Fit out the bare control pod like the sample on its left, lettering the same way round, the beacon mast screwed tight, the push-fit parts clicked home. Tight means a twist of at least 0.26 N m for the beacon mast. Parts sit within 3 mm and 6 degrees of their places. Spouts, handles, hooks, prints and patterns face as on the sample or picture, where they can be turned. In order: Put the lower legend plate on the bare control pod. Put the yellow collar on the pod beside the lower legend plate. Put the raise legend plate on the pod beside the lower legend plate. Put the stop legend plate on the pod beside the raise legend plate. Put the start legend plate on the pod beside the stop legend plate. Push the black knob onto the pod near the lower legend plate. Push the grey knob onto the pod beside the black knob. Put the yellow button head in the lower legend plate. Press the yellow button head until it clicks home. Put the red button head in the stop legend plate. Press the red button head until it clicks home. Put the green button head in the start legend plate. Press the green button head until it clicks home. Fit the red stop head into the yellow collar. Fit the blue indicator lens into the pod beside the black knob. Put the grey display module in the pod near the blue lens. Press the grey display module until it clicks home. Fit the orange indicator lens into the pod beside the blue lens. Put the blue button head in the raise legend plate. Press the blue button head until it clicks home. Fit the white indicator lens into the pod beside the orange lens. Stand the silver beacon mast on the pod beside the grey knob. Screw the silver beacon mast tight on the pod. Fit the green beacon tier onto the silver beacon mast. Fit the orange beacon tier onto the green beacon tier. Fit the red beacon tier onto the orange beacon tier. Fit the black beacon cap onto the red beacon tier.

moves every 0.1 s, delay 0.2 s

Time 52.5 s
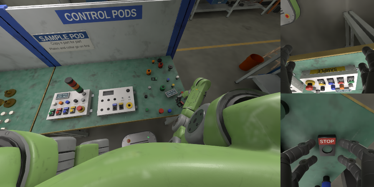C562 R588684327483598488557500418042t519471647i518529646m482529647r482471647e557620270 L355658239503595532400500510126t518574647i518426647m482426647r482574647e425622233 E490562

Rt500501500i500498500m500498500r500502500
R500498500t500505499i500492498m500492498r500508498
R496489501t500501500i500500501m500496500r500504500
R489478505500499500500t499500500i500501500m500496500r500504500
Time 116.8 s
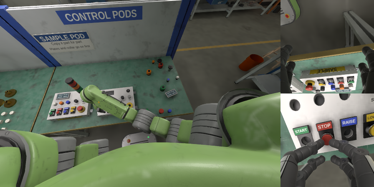C562 R438667307500600500600500497006t519488646i518510647m482513646r482488647e507616275 L355659239503595532400500510126t518574647i518426647m482426647r482574647e425623233 E490562

R504518499499500498500t500504501m500495500r500505500
R505519499t500503501m500495500
R506522499t500503501m500496500
R507522499497500497500t500510495i500483492m500482491r500518491
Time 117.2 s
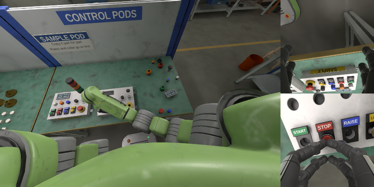C562 R437670308500600501600500497000t518493646i518507646m482508647r482494647e506617276 L355659239503595533400500510126t518574647i518426647m482426647r482574647e425623234 E490562

Rt500522487i500466479m500466477r500535477
R507522499t500530479i500457466m500457464r500544463
R508521499
R508519499497500498500t501528481i500459469m500459466r500542465
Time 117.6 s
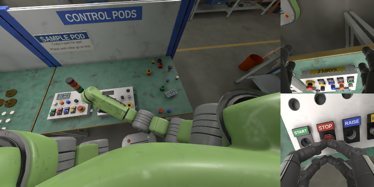C562 R436670308500600501600500497000t518496644i518505644m482505646r482496646e506618276 L355659239503595533400500510126t518574647i518426647m482426647r482574647e425623234 E490562

R507509499t501517489i500471481m500470479r500530478
R507499499498500499500t501496499i500498497m500497495r500502495
R513491500t500480502i500520502m500519500r500480500
R523484500t500480503i500523503m500521502r500478502
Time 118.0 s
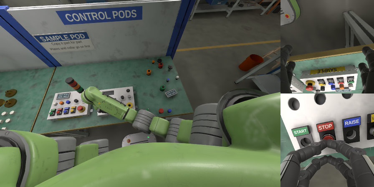C562 R437670307500600501600500498000t518494644i518504644m482505646r482496646e507618276 L355659239503595532400500510126t518574647i518426647m482426647r482574647e425623234 E490562

R541485500497501500500r500481502
R557491500495500500500i500509501m500509501r500491501
R566498500493500500500
R568502501493500500500
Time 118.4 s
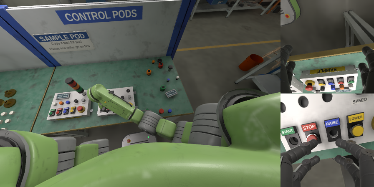C562 R450665307500600498600500497035t519474647i518525647m482525647r482475646e515618273 L355659239503595532400500510126t518574647i518426647m482426647r482574647e426622233 E490562

R567505501492500499500
R567506501492500499500
R568507501492500499500
R568507500492500499500
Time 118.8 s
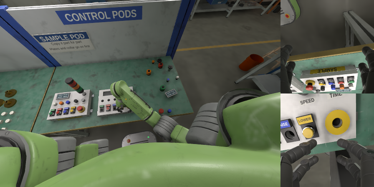C562 R476666308499599488600501497037t519473647i518527647m482527647r482474647e533620268 L355659239503595532400500510126t518574647i518426647m482426647r482574647e425622233 E490562

R566509500493500499500
R562511500494500499500
R549512500496499499500
R533512500
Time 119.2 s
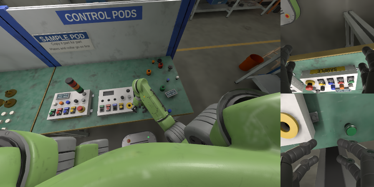C562 R503669308498598478600501497037t519473647i518527647m482527647r482474647e546618259 L355659239503595532400500510126t518574647i518426647m482426647r482574647e425623233 E490562

R517508500
hold
R502500500500500499500
hold
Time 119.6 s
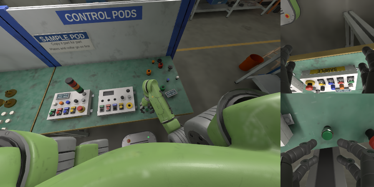C562 R515672308499597476600501497037t519473647i518527647m482527647r482474647e549617254 L355659239503595532400500510126t518574647i518426647m482426647r482574647e425623233 E490562

hold
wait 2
R501501500
hold
hold
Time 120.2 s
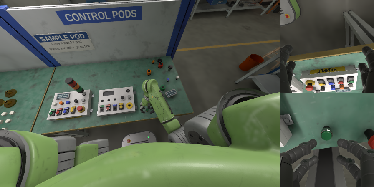C562 R515672308499597476600500497037t519473647i518527647m482527647r482474647e549617254 L355659239503595532400500510126t518574647i518426647m482426647r482574647e425623233 E490562

R501500500
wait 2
R501508499
R500517499
R501520499
R501517500
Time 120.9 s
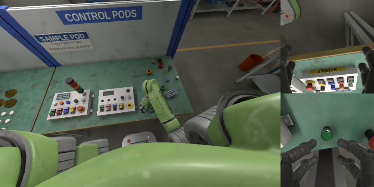C562 R515674308499597476600500497037t519473647i518527647m482527647r482474647e549618255 L355659239503595532400500510126t518574647i518426647m482426647r482574647e425623233 E490562

R501510500
hold
hold
R501500499
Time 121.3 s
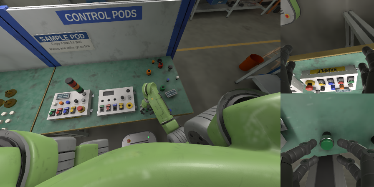C562 R515681308499597475600500497037t519473647i518527647m482527647r482474647e549621254 L355659239503595532400500510126t518574647i518426647m482426647r482574647e425623233 E490562

Rt500504500i500497500m500497500r500503500
Rt500510500i500492500m500492500r500508500
R501500500500501500500t500512500i500488500m500488500r500512500
Rt500505498i500493498m500493498r500507498
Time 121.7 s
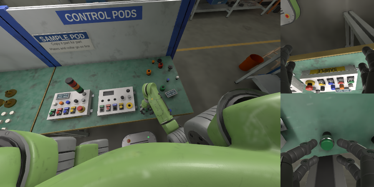C562 R515681308499597476600500497033t519476647i518525647m482525647r482475647e549621254 L355659239503595532400500510126t518574647i518426647m482426647r482574647e425623233 E490562

Rt500515493i500478491m500480491r500521491
Rt500526486i500463479m500468481r500533481
R501498500t500532482i500457473m500465477r500535477
R499488500i500457473m500473482r500527482
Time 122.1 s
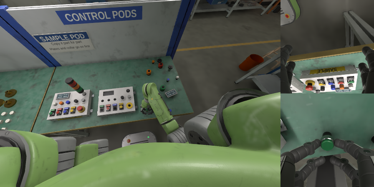C562 R515681308499597476600500496022t519482646i518520646m482508642r482493642e549621254 L355659239503595532400500510126t518574647i518426647m482426647r482574647e425623233 E490562

R495476500t500533482i500455472m500472482r500528481
R484465499500499500500m500472482
R471459499500498500500
R456463499500495500500t500532482i500455472
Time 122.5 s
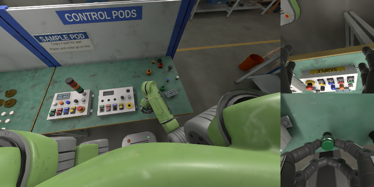C562 R513674308499597476600500496020t519483646i518519646m482505640r482496640e549619255 L355659239503595532400500510126t518574647i518426647m482426647r482574647e425623233 E490562

R446472500500491500500t500531483i500456473m500473482r500527482
R441482500499489501500
R439488499499488501500
R438493499500487501500
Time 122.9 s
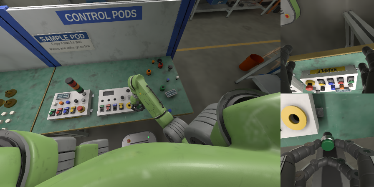C562 R494661308502597476600499506020t519483646i518519646m482505641r482495641e543612263 L355659239503595532400500510126t518574647i518426647m482426647r482574647e425623233 E490562

R438497499500486501500t500530484i500457474m500474483
R438499499500486501500
R438500499500487501500
R437501499500487502500
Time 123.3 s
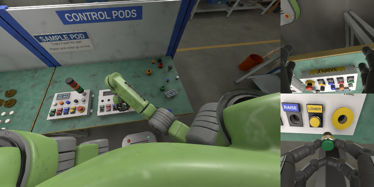C562 R469658307507597476597499525020t519483646i518519646m482505641r482495641e527609274 L355659239503595532400500510126t518574647i518426647m482426647r482574647e425623233 E490562

R437503499501488502500
R440506499501490502500r500526483
R445509499501492502500
R459512499
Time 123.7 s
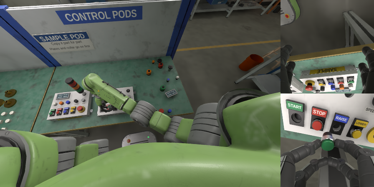C562 R443659306512597478591499542020t519483646i518519646m482505641r482495641e505605282 L355659239503595532400500510126t518574647i518426647m482426647r482574647e426623233 E490562

R475513500
R490510500500500502500
R498504500
hold
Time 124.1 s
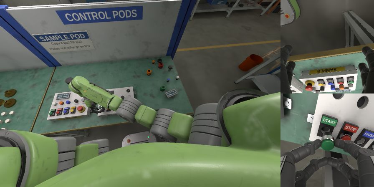C562 R428664306513597478588499547020t519483646i518519646m482505641r482495641e490601285 L355659239503595532400500510126t518574647i518426647m482426647r482574647e426623233 E490562

hold
R501505500501500501500
R500510500501500502500
R501511499
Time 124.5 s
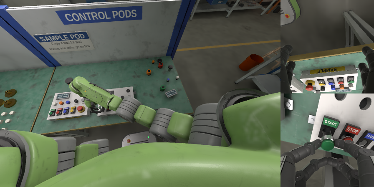C562 R427665306512597478588500547020t519483646i518519646m482505641r482495641e489601286 L355659239503595532400500510126t518574647i518426647m482426647r482574647e426623233 E490562

R502508500
R502507500
R501506499
R501508499
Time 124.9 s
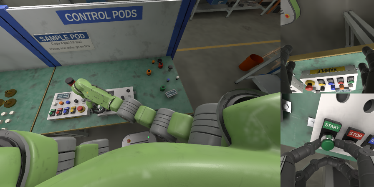C562 R427669306510597479588501547020t519483646i518519646m482505641r482495641e490604285 L355659239503595532400500510126t518574647i518426647m482426647r482574647e426623233 E490562

R502510499
Re497495501
R502509500
Rt500531483m500473483r500527482
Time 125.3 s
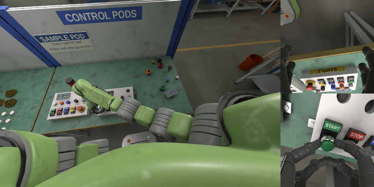C562 R426670307509597480588501547020t518483646i518519645m482505641r482495641e489604286 L355659239503595532400500510126t518574647i518426647m482426647r482574647e425623234 E490562

hold
R502509500
R503513500
R504516499
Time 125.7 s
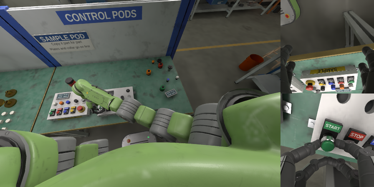C562 R426670307509598480588501547020t518484645i518520645m482505641r482495641e489603286 L355659239503595532400500510126t518574647i518426647m482426647r482574647e425623234 E490562

Ri500455474m500473481r500528481
Rt501531483i500455474m500472481r500529480
R503511501
R502507501498499498500
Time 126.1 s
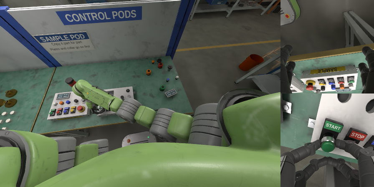C562 R425671307509598481588501547020t518484645i518520644m482505641r482495641e488604286 L354659239503594533400500510126t518574647i518426647m482426647r482574647e424623234 E490562

R502507501
hold
R503507500
hold
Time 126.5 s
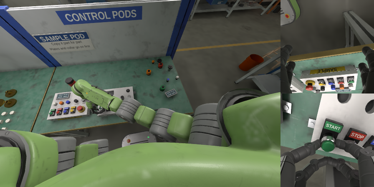C562 R426670306510598480588501547020t518484645i518520644m482505641r482495641e489603286 L355659239503595532400500510126t518574647i518426647m482426647r482574647e425623234 E490562

hold
R502501501
R502494500
R502489500t500532482i500454473m500471480
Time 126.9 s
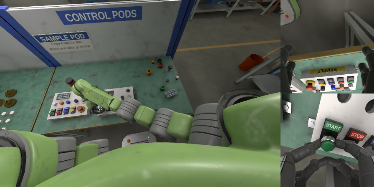C562 R426670306510597480588501547020t519484645i518520645m482505641r482495641e489603286 L355659239503595532400500510126t518574647i518426647m482426647r482574647e425623234 E490562

R502485500
R503489499
Rt499531483i500455472m500472481r500528481
hold
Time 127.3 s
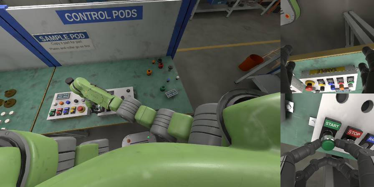C562 R427666306510597479588501547020t519484645i518520646m482505641r482495641e490602285 L355659239503595532400500510126t518574647i518426647m482426647r482574647e426622233 E490562

Ri500455473m500473482
hold
R500504499500500499500
R501508498t501530484i500456473r500527482
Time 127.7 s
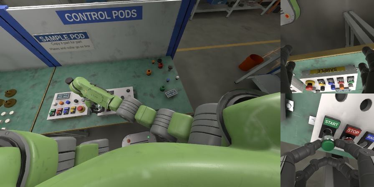C562 R427665306511597479588501547020t518484645i518520646m482505641r482495641e490601285 L355659239503595532400500510126t518574647i518426647m482426647r482574647e426623233 E490562

R501508498
R501506499500500500500
R501503499
R501501499
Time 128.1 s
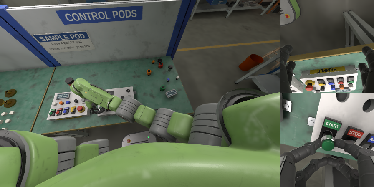C562 R427668306512597479588500547020t519484645i518520646m482505641r482495641e489602285 L355659239503595532400500510126t518574647i518426647m482426647r482574647e426623233 E490562

R501503499
R501505498
R502507498t499530484i500456474m500474483
R502508499
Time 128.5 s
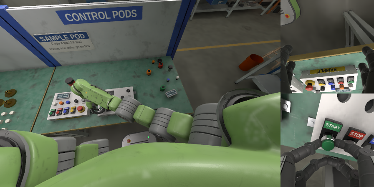C562 R427670306512597479588500547020t519484645i518520646m482505641r482495641e489602286 L355659239503595532400500510126t518574647i518426647m482426647r482574647e426623233 E490562

hold
R502507500
R501504500499500500500
hold
